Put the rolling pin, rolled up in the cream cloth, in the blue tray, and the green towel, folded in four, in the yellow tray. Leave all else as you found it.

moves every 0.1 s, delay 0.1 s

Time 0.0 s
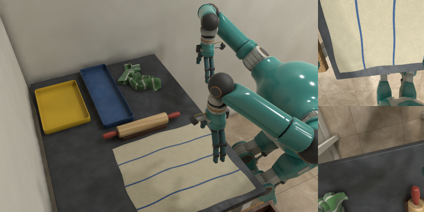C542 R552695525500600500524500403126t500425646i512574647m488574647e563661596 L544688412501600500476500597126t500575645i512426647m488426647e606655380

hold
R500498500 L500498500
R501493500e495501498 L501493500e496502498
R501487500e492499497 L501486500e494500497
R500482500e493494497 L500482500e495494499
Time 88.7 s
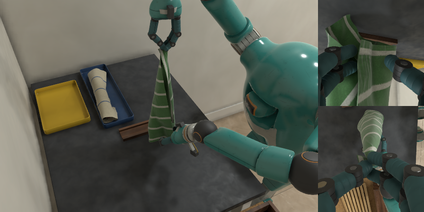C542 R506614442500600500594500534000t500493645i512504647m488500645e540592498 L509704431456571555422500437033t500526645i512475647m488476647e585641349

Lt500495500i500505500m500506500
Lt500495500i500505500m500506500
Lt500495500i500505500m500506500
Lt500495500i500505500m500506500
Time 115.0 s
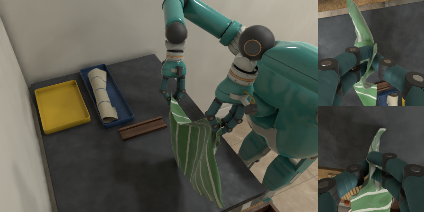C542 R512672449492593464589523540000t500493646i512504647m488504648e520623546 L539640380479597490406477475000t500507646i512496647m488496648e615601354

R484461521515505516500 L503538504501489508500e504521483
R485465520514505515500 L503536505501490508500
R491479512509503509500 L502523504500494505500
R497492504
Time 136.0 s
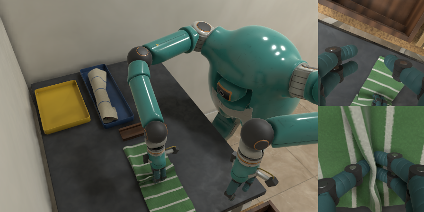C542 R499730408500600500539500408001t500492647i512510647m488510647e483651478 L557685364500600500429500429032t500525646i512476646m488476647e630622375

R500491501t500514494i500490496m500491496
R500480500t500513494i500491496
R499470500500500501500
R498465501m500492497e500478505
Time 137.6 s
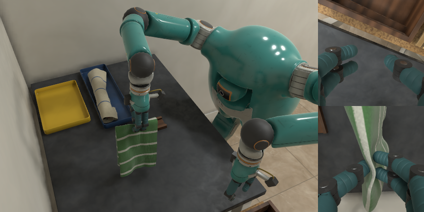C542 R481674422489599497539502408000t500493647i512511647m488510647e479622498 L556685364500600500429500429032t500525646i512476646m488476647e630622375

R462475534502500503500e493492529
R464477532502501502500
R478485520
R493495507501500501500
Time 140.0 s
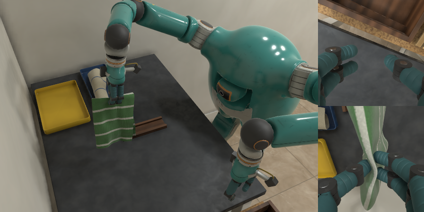C542 R463662438484599501539507408000t500493647i512511647m488510647e476618511 L556685364500600500429500429032t500525646i512476646m488476647e630622375

hold
hold
hold
hold
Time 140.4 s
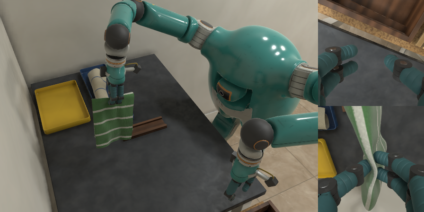C542 R463662438484599501539507408000t500493647i512511647m488510647e476618511 L556685364500600500429500429032t500525646i512476646m488476647e630622375

hold
hold
hold
hold
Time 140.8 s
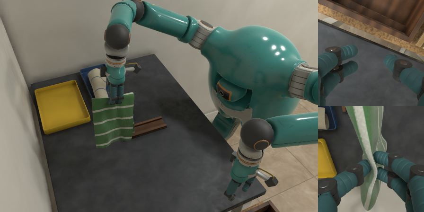C542 R463662438484599501539507408000t500493647i512511647m488510647e476618511 L556685364500600500429500429032t500525646i512476646m488476647e630622375

hold
hold
hold
hold
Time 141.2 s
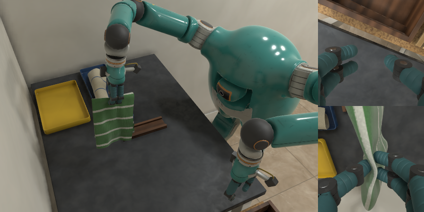C542 R463662438484599501539507408000t500493647i512511647m488510647e476618511 L556685364500600500429500429032t500525646i512476646m488476647e630622375

hold
hold
hold
hold
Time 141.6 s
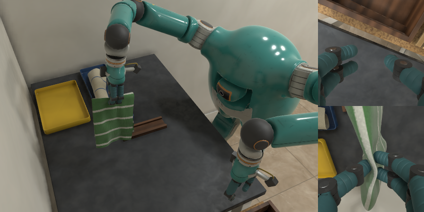C542 R463662438484599501539507408000t500493647i512511647m488510647e476618511 L556685364500600500429500429032t500525646i512476646m488476647e630622375

R481500516501500502500
R462500532502500504500
R455501540502500504500e492504531
R456500539502499504500e495502530
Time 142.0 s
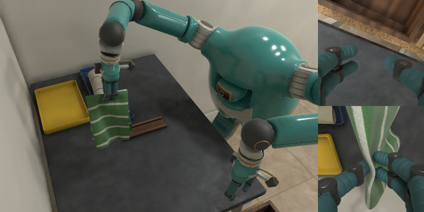C542 R455662444482598502538509408000t500493647i512511647m488510647e474619517 L557685363500600500429500429032t500525646i512476646m488476647e630622375

R456499538503499505500e496503527
R456500538503500505500e496506525
R456501539503500505500e497505523
R456501539503500505500e498505521
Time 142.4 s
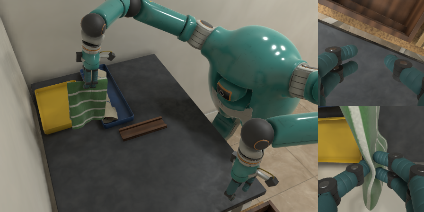C542 R435662461475597505538515409000t500493647i512511647m488510647e472621529 L557685364500600500429500429032t500525646i512476646m488476647e630622376

R457499538502499505500e498505519
R457500538502499505500e498505516
R456500538503500505500
R456500538503500505500
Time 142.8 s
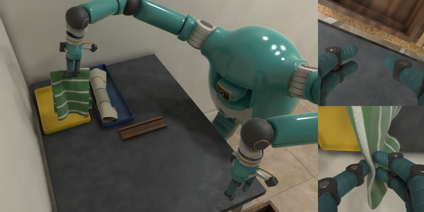C542 R416663478469595508538520410000t500493647i512511647m488510647e471623537 L556685364500600500429500429032t500525646i512476646m488476647e630622376

R458501538503500505500
R461503540504500504500
R468506541505500503500
R474510541506501503500e500504510
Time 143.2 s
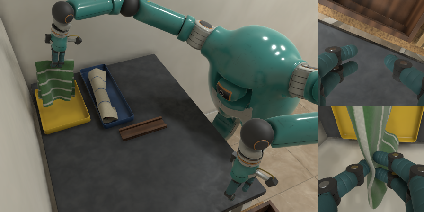C542 R397663495463592512537527411000t500493647i512511647m488510647e470626540 L556685364500600500429500429032t500525646i512476646m488476647e630622376

R478512542507501502500
R480513542508502502500
R481514543508502501500
R482514542507501501500
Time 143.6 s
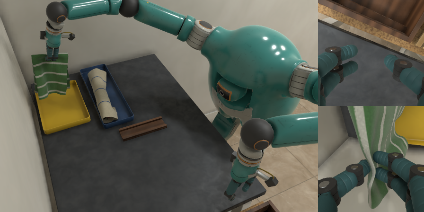C542 R387668513460589522534537413000t500493647i512510647m488510647e469629544 L556685364500600500429500429032t500525646i512476646m488476647e630622376

R484516537507501502500
R487518530506501502500
R491521518505501501500
R496524507
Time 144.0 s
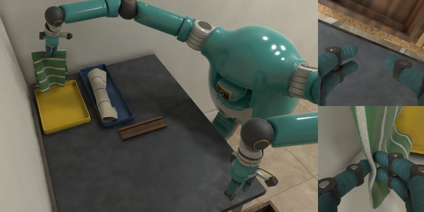C542 R380674528459586531532545417000t500493647i512510647m488510647e469633547 L556685364500600500429500429032t500525646i512476646m488476647e630622376

R503525493e498503500
R509525483499500499500
R512524473497500497500
R514525468496500496500
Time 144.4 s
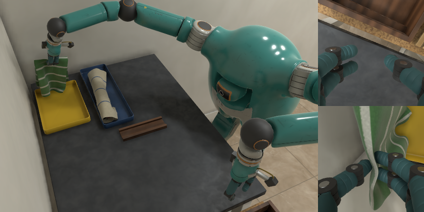C542 R380686528459585534531547418000t500493647i512510647m488510647e468635547 L556685364500600500429500429032t500525646i512476646m488476647e630622376

R514526466497500495500
R514528468497500495500
R514530469497500495500
R514530470496500495500
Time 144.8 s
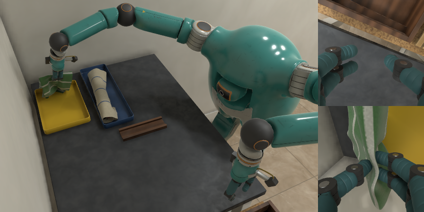C542 R385696516465589530534542416000t500493647i512511647m488510647e466639542 L556685364500600500429500429032t500525646i512476646m488476647e630622376

R513531471496500495500
R513531471497501495500e497510480
R513531471497501494500
R512530470497500494500
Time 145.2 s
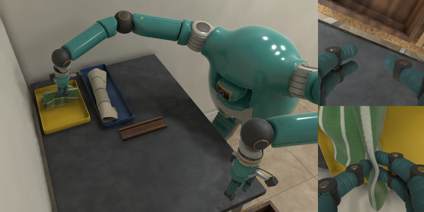C542 R392711501473593525537535414000t500493647i512511647m488510647e465644534 L556685364500600500429500429032t500525646i512476646m488476647e630622376

R512529472497500495500
R512526473498500496500
R511520477498500496500
R509514480498500497500
